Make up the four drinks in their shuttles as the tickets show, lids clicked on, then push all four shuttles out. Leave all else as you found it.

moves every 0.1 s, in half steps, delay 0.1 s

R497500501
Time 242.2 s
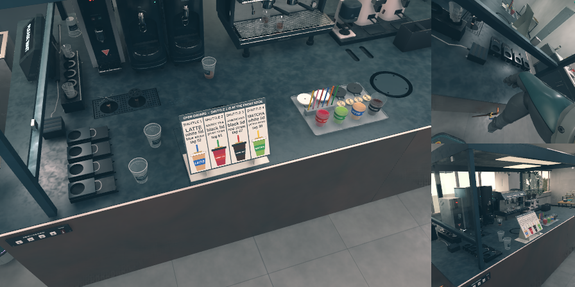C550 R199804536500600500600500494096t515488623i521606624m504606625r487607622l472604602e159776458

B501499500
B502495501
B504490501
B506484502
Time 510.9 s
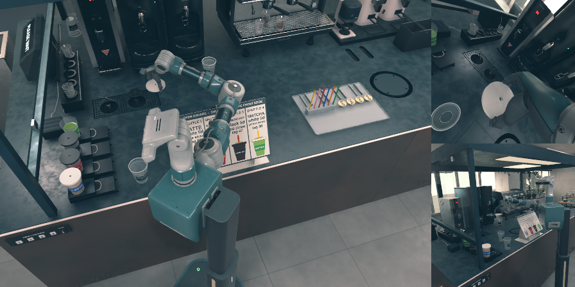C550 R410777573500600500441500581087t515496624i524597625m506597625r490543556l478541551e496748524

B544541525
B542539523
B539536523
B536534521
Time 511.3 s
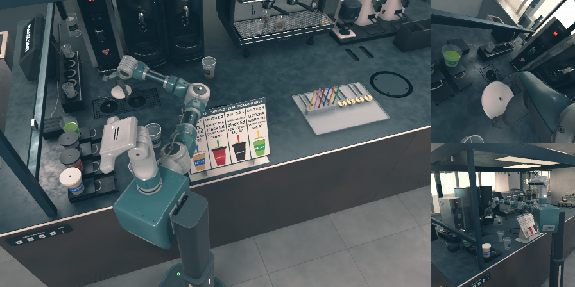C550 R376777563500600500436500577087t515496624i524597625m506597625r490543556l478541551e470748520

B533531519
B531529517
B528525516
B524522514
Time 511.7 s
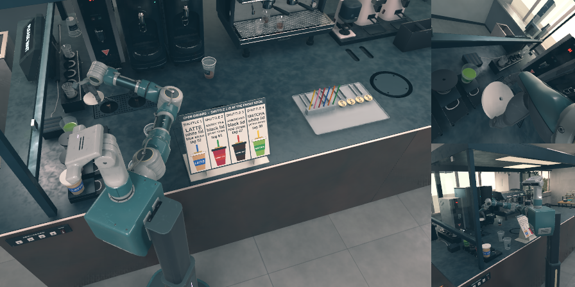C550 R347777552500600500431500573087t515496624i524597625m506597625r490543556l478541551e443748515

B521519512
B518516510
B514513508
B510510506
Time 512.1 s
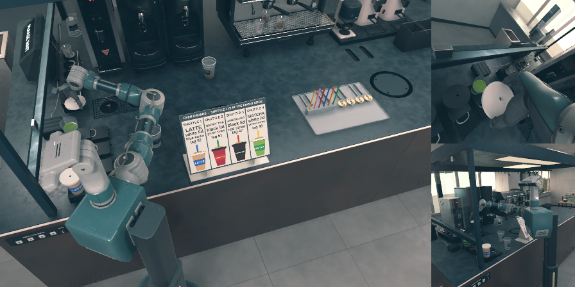C550 R327777544500600500428500570087t515496624i524597625m506597625r490543556l478541551e424748510

B507507504
hold
hold
hold
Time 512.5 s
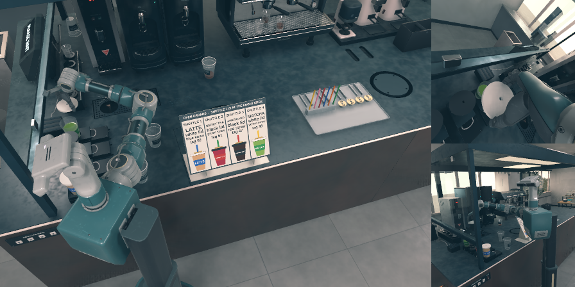C550 R322777541500600500428500569087t515496624i524597625m506597625r490543556l478541551e420748509

hold
hold
hold
hold
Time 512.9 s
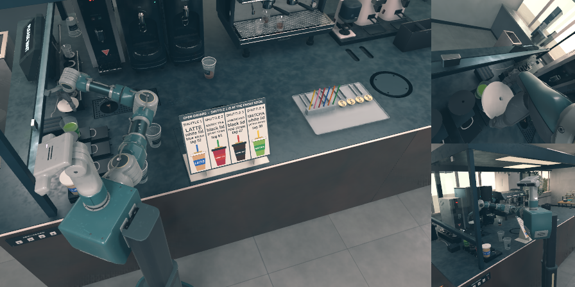C550 R323777541500600500428500569087t515496624i524597625m506597625r490543556l478541551e420748509

hold
hold
R507518515500502500500
R513540534500506500500
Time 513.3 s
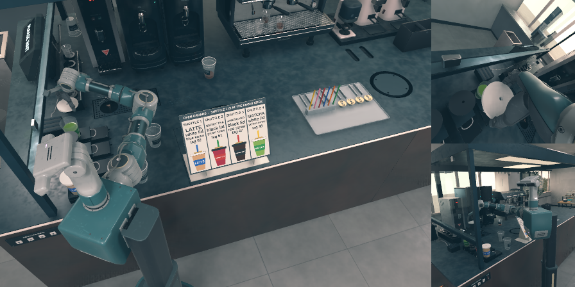C550 R322777541500600500428500569087t515496624i524597625m506597625r490543556l478541551e420748509

R521560554500508500500
R524572564502508501500
R525576568502510501500
R520576564502510501500
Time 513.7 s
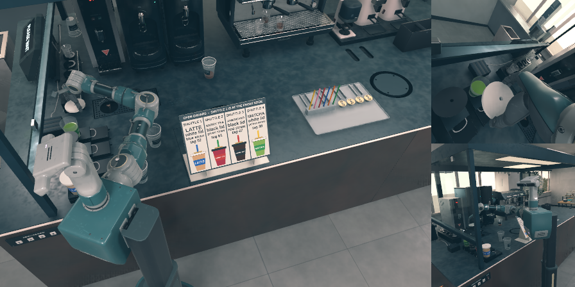C550 R326789552500600500431500573087t515496624i524597625m506597625r490543556l478541551e422750509

R495574545502508501500
R472570526
R463560508502502501500
R471546498
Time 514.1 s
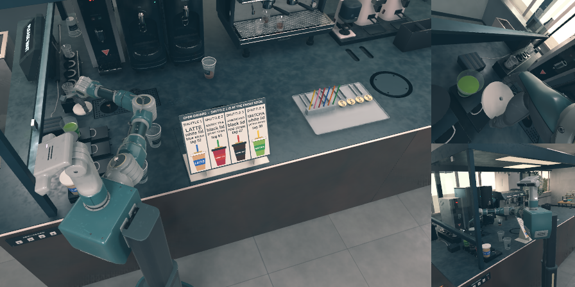C550 R326805564500600500435500576087t515496624i524597625m506597625r490543556l478541551e417754509

R487532495
R497520497t501520502i499485501m500495500
R501510496
hold
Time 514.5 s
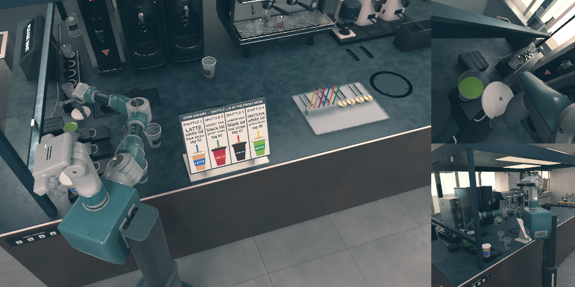C550 R321814564500600500436500577087t515495624i524597625m506597625r490543556l478541551e413758509

hold
hold
hold
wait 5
R481498487t502535500i498479501m500488499
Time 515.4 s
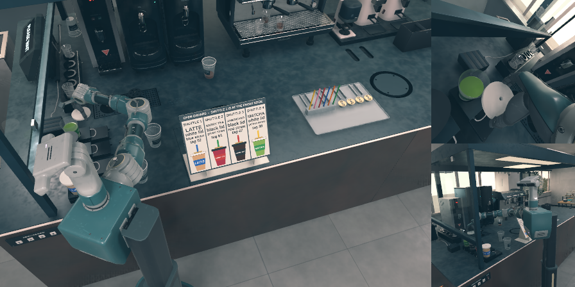C550 R321814564500600500436499577087t515495624i524597625m506597625r490543556l478541551e413758509

R460500475t503553494i498470500m500479498
R443504470t504557492i498467499m500477497e453506494
R441506469t504557491i497466498m500477497
R446508473
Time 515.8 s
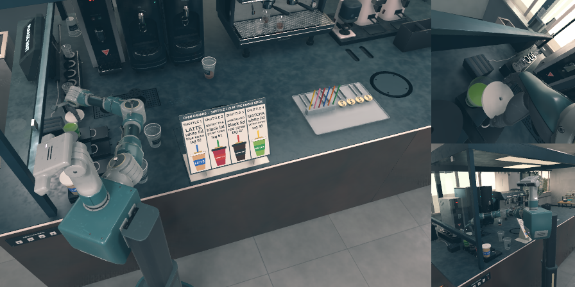C550 R312815560500600501436499576085t515497625i525597625m506597625r490543556l478541551e406759508

R457516477
R477522486m500476497
R494524492
R501522496501500503500
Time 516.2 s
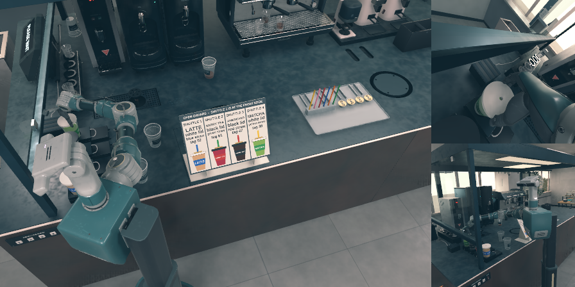C550 R304820556500600500436499577085t515497625i524597625m506597625r490543556l478541551e398761506

R503518497
R501516496
R501518496
R501526496
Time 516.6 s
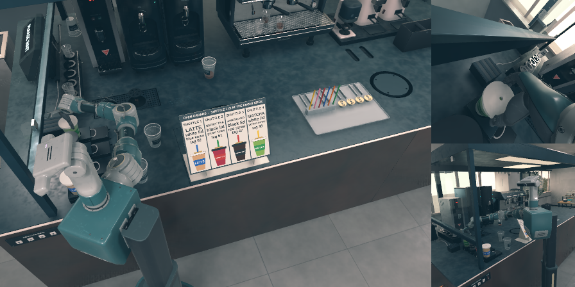C550 R304822556498600501436498576085t515497624i524597625m505597625r490543556l478541551e398762506

R503530497
R503530497t504557491i498470499m500475498
hold
hold
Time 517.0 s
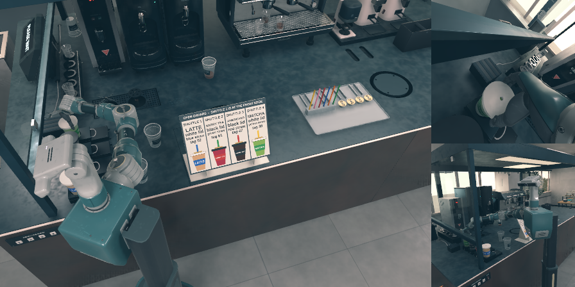C550 R304823556497600502436497577085t515497624i524597625m505596625r490543556l478541551e397763506

R503512497
R501496496
R501484496
R504472495
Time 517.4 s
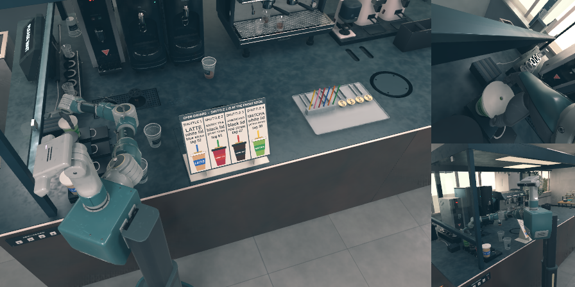C550 R304822556499600501436498577085t515497624i524597625m505596625r490543556l478541551e398763506

R505472493
hold
R502492494
hold
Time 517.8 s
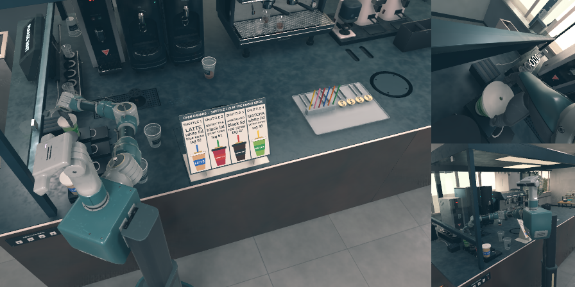C550 R304819556499600501436498576085t515497624i524597625m505596625r490543556l478541551e399762507

hold
hold
hold
hold
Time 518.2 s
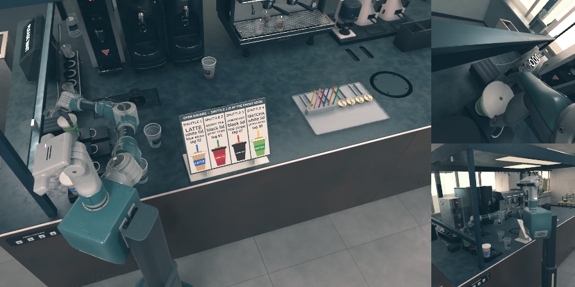C550 R304819556499600501436499577085t515497624i524597625m505596625r490543556l478541551e399762507

hold
R501508496
R501518496
R501514496
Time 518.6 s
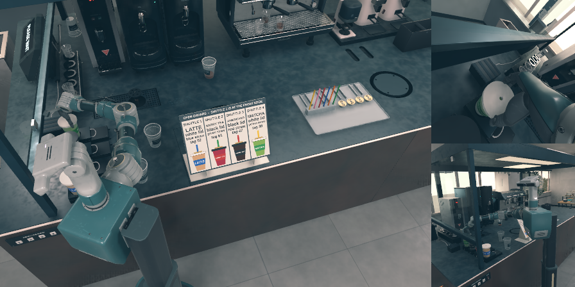C550 R304821556499600501436499577085t515497624i524597625m505596625r490543556l478541551e398762506

hold
hold
hold
hold
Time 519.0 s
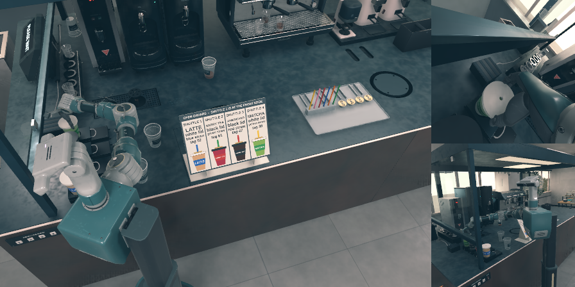C550 R304822556499600501436499576085t515497624i524597625m505596625r490543556l478541551e398763506

Rt502543497i498476501m501481499
Rt500515501i499492501m500493500
Rt500499500i500501500m500501500
Rt500499500i500501500
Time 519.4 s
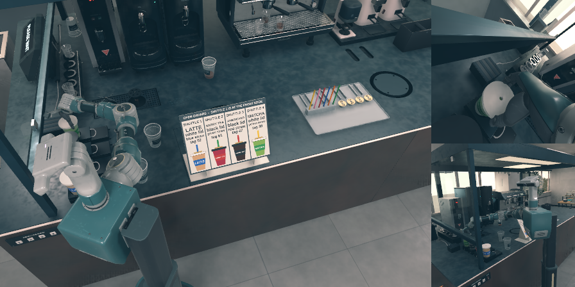C550 R304822556499600501436499577086t515496624i524598625m505597625r490543556l478541551e398763506

Rt500499500i500502500m500502500
Rt500499500i500502500m500502500
Rt500496500i500506500m500506500r500499501l500499501
Rt501493499m501507500r500498504l500499504
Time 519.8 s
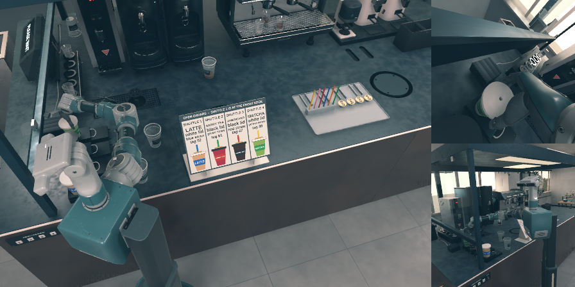C550 R304822556499600501436498576092t515493624i524601625m505600625r490543556l478541551e398763506

Rt501494498i499504499m501506500l500499503
R501494496t500497499r500499507l501499506
R503476497t500501500
R504452495r500500504l501499504
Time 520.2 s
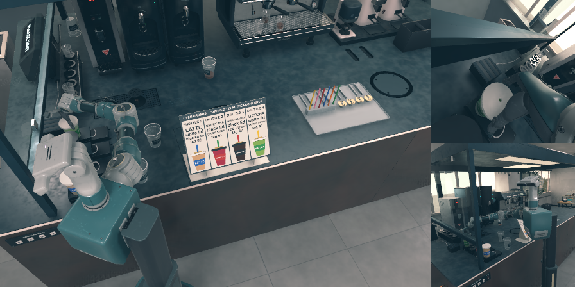C550 R304820556499600501436499577096t515487622i523602625m506606625r490540563l479540557e399762506

R506428496r500500502e504472506
R507412498e504466506
R515406501r500500501l500500501
R519408500499498497500
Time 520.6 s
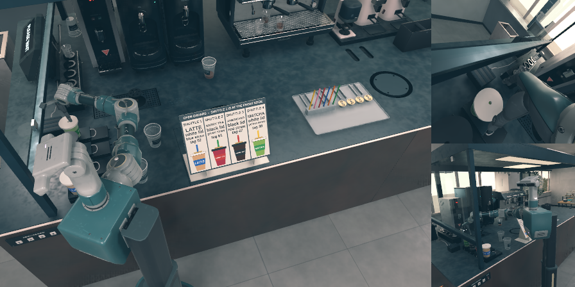C550 R305805556499600501436498577096t515488623i523602626m506606625r490540565l479539559e400757508

R523408502
R524408504
R526410505
R527414503498500499500
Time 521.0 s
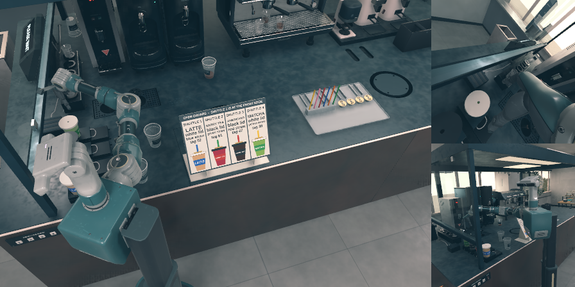C550 R310786558500600501435499576096t515488623i523602626m506606625r490541566l479539560e403751508

R523430502
R516450501
R509474499
R503490497
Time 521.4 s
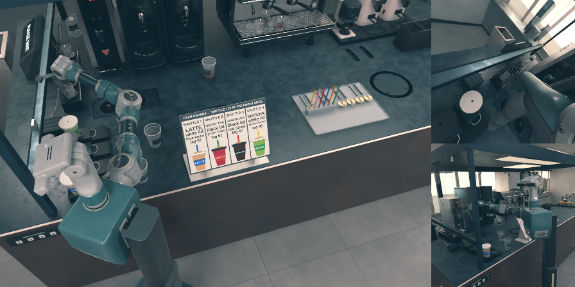C550 R314772559500600500435500576096t515488623i523602626m506606625r490541566l479539560e403747509

hold
hold
hold
B498498499
B494495498
